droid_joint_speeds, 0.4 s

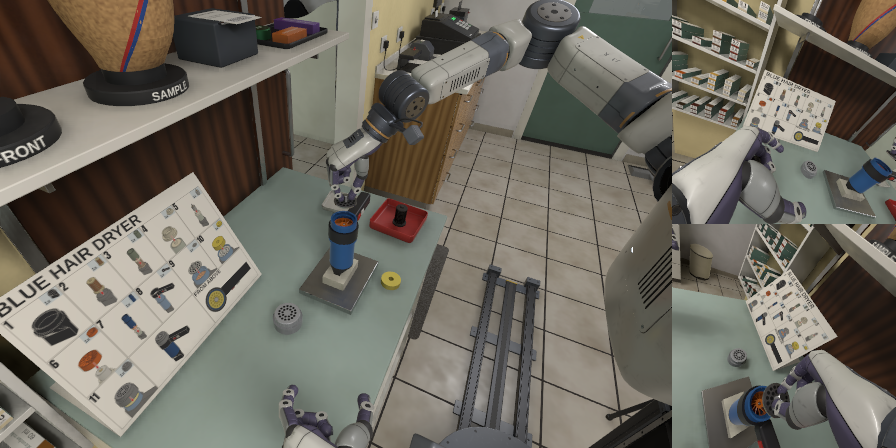R joints 113 37 -119 98 93 -38 22, 600 -98 263, 0 0 -100, 77 64 0, 1, tips 15 35 124, 16 57 126, 6 44 65, -10 42 58, -22 41 53. L joints -46 70 28 131 65 -19 73, 449 278 233, 30 -81 -50, -94 -35 0, 52, tips 15 -1 124, 15 -92 125, 6 -43 75, -10 -40 66, -22 -39 59. Torso joints 800. Base. Camera 364 458 688, 32 -70 -64, -90 -44 3

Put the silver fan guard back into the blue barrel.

[-0.09, -0.05, -0.08, 0.00, -0.16, 0.12, 0.12, 1.00, 0.000, 0.000, 0.000, 0.000, 0.000, 0.000, 0.000, 0.000, 0.000, 0.000, 0.000, 0.000, 0.000, 0.000, 0.000, -0.02, 0.00, 0.01, -0.01, 0.02, 0.02, -0.02, 0.46, 0.000, 0.000, 0.000, 0.000, 0.000, 0.000, 0.000, 0.000, 0.000, 0.000, 0.000, 0.000, 0.000, 0.000, 0.000, 0.002, 0.000, 0.000, 0.000]
